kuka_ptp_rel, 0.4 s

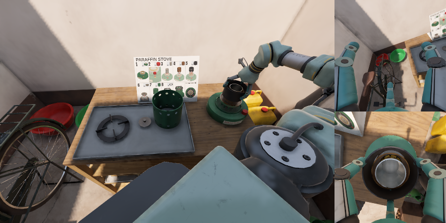R joints 81 103 -91 84 -109 77 -79, 303 -719 1044, 26 -9 -96, -76 -63 -14, 113, tips 0 -65 147, 56 34 147, -54 32 147. L joints 80 81 -38 129 -116 71 -76, 474 309 1393, 86 -38 -35, -39 -92 5, 142, tips 0 82 147, 71 -41 147, -71 -41 147. Torso joints 482. Base. Head -38 49. Camera 85 -50 1515, 52 -41 -75, -62 -78 0

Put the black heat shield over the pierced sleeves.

R: PTP_REL {A1 1.93, A2 -0.80, A3 -5.87, A4 -0.85, A5 1.88, A6 -4.90, A7 1.41}
R: GRIP(98.4)
